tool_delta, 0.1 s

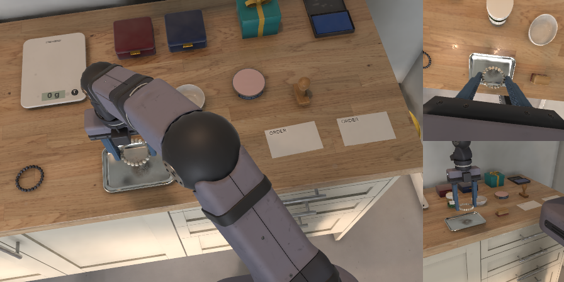R -202 896 409, 1 100 -1, 99 -1 12, 69. Camera 981, -3 90 43, 100 4 0

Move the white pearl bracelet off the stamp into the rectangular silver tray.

R498492527501501497496
